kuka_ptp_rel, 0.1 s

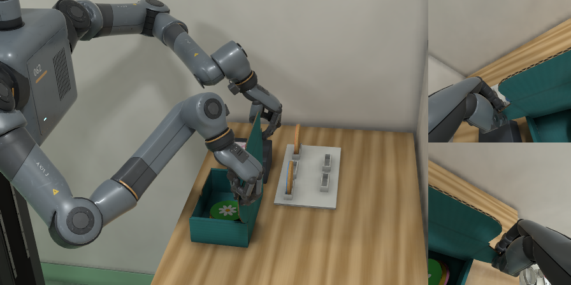R joints 34 21 -42 107 13 -103 70, 557 -59 960, -13 5 -99, 94 -31 -14, 0, tips 16 35 124, 24 51 124, 6 53 125, -13 41 59. L joints 44 68 -56 117 46 -74 75, 572 223 963, -14 -4 -99, -96 -23 15, 0, tips 16 -36 124, 24 -52 125, 6 -55 125, -13 -41 59. Torso joints 706. Base. Camera 727 -1244 1781, -16 85 -50, 99 16 -4

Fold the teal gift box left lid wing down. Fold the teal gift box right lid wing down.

R: PTP_REL {A1 -0.18, A2 -1.39, A3 0.44, A4 -0.59, A5 -1.06, A6 -1.99, A7 3.18}
R: GRIP(0.0)
L: PTP_REL {A1 -0.09, A2 -0.74, A3 0.39, A4 0.08, A5 0.06, A6 -2.52, A7 3.98}
L: GRIP(0.0)
